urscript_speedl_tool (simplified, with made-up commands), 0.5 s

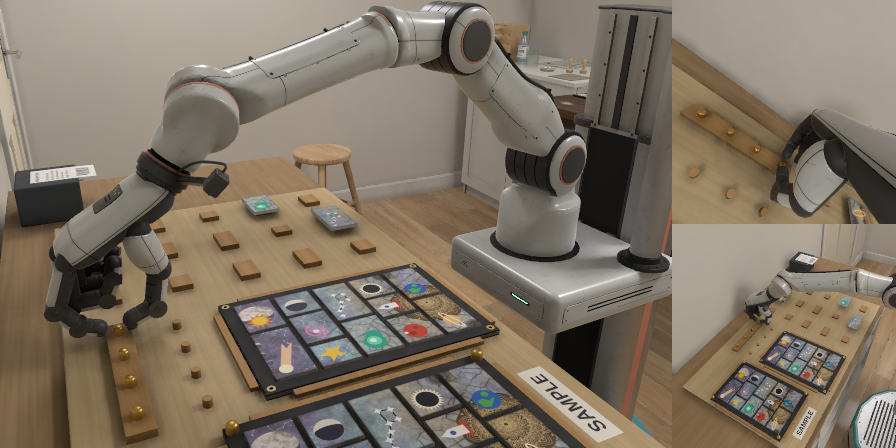R -271 415 645, 0 100 -1, -91 0 -41, 5, tips 25 48 155, 25 86 157, 9 62 105, -14 57 94, -30 55 85. Base. Camera 442, 0 39 92, 100 0 0

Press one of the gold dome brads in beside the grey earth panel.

speedl(in_tool([0.000, 0.000, 0.000, 0.00, 0.00, 0.00]), a=5)
rq_move(255)
set_thumb([0.000, 0.009, -0.001])
set_index([0.001, -0.013, 0.001])
set_middle([0.000, 0.000, 0.000])
set_ring([0.000, 0.000, 0.000])
set_little([0.000, 0.000, 0.000])
set_base([0.000, 0.000, 0.000])
